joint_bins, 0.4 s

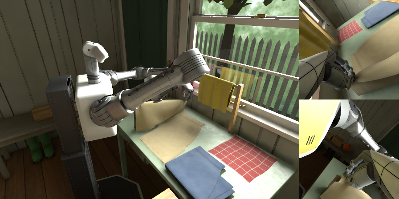R joints 120 50 -116 145 11 -3 84, 294 72 1050, -5 19 -98, -23 95 19, 0, tips 19 52 131, 26 61 136, 5 57 134, -11 54 131. L joints 63 50 -48 95 85 -76 -12, 692 185 952, -7 15 -99, -43 89 16, 0, tips 19 -51 131, 28 -62 136, 7 -61 135, -11 -54 131. Torso joints 677. Base. Camera 58 -909 1598, 27 84 -46, 95 -31 -2

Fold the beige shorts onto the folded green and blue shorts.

127 128 128 128 128 128 127 0 128 128 128 128 128 128 128 128 128 128 128 128 128 128 128 128 128 128 128 0 128 128 128 128 128 128 128 128 128 128 128 128 128 128 128 128
